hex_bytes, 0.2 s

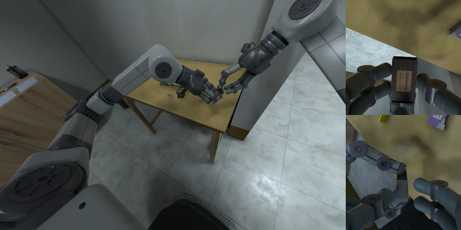R 122 327 327, -65 76 -3, 75 65 11, 22, tips 0 -20 145, 12 19 147, -12 19 146. L 87 350 325, 69 72 7, -7 -2 100, 25, tips 0 22 145, 12 -20 146, -12 -20 146. Camera 450, -19 80 57, 97 23 0

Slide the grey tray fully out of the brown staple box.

7FE7FE84A800800800D32800800800800800800800800800800800800800800800EB3800800800800800800800800800
